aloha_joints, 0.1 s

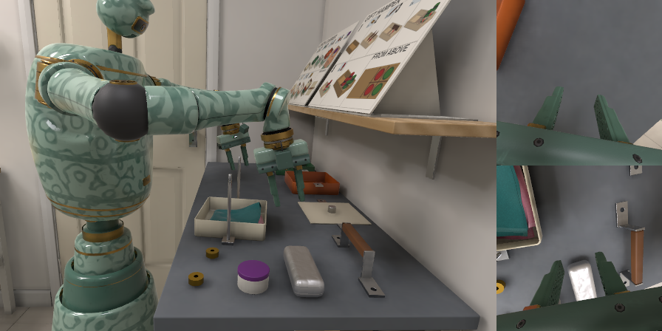R joints 87 47 -78 91 105 -100 -22, 579 -271 119, 24 2 -97, 96 11 24, 45. L joints 90 46 -92 126 98 -103 50, 435 173 89, 26 2 -96, -87 -44 -24, 44. Torso joints 324. Base. Camera 511 -920 335, -4 97 -22, 100 5 4
[1.575, 0.806, -1.614, 2.199, 1.716, -1.800, 0.864, 0.40, 1.517, 0.821, -1.368, 1.592, 1.826, -1.740, -0.389, 0.40, 0.324, 0.000, 0.000, 0.000]

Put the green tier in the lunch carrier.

[1.535, 0.927, -1.568, 2.184, 1.681, -1.727, 0.647, 0.44, 1.539, 0.822, -1.367, 1.485, 1.902, -1.805, -0.467, 0.63, 0.324, 0.000, 0.000, 0.000]
